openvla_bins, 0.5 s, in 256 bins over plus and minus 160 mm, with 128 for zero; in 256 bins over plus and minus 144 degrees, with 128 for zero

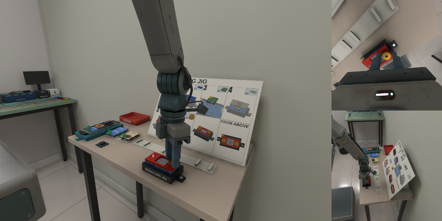R 19 141 458, 0 96 27, 38 26 -89, 32. Base. Camera 1118, 0 -96 -28

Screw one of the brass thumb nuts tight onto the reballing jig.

128 128 128 128 128 128 28 128 128 128
